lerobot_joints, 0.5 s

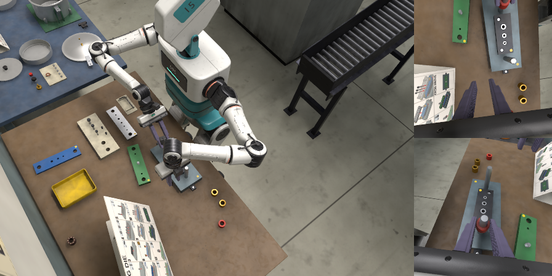R joints 85 15 -93 117 -107 46 15, 310 170 94, -1 68 -73, 100 1 0, 31. L joints 123 72 -108 107 -76 101 -55, 400 380 182, 0 0 -100, -100 -1 0, 29. Torso joints 358. Base. Camera 693 858 1453, -35 -38 -86, -80 59 7
{"right_j1.pos": 84.7, "right_j2.pos": 15.3, "right_j3.pos": -93.0, "right_j4.pos": 116.8, "right_j5.pos": -107.1, "right_j6.pos": 46.5, "right_j7.pos": 15.4, "right_grip.pos": 24, "left_j1.pos": 123.5, "left_j2.pos": 72.4, "left_j3.pos": -107.6, "left_j4.pos": 107.1, "left_j5.pos": -76.4, "left_j6.pos": 100.8, "left_j7.pos": -55.1, "left_grip.pos": 23, "t1.pos": 358.3, "forward.pos": 0.0, "left.pos": 0.0, "turn_left.pos": 0.0}

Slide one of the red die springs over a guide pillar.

{"right_j1.pos": 81.2, "right_j2.pos": 15.3, "right_j3.pos": -97.4, "right_j4.pos": 115.5, "right_j5.pos": -112.8, "right_j6.pos": 43.0, "right_j7.pos": 15.8, "right_grip.pos": 15, "left_j1.pos": 123.7, "left_j2.pos": 72.2, "left_j3.pos": -107.4, "left_j4.pos": 107.0, "left_j5.pos": -76.2, "left_j6.pos": 101.0, "left_j7.pos": -55.1, "left_grip.pos": 23, "t1.pos": 356.1, "forward.pos": -0.1, "left.pos": 0.0, "turn_left.pos": 0.0}
